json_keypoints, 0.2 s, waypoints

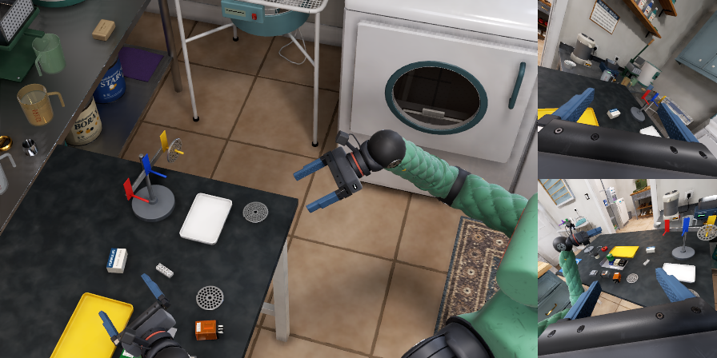R 574 221 302, 25 90 -36, 95 -30 -10, 95. L 573 692 267, 100 3 -7, 5 -94 33, 110. Camera -304 826 1711, 53 -31 -79, -54 -84 -4
{"right": {"points": [544.1, 113.2, 345.6, 519.0, 238.3, 307.7, 628.2, 204.0, 296.6]}, "left": {"points": [453.5, 688.0, 275.9, 576.6, 630.4, 289.0, 569.8, 752.7, 245.5]}}

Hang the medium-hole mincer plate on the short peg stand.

{"right": {"points": [548.3, 173.4, 327.1, 528.7, 296.6, 280.7, 635.7, 255.8, 269.9]}, "left": {"points": [453.6, 687.8, 275.8, 576.5, 630.0, 289.0, 569.9, 752.4, 245.6]}}
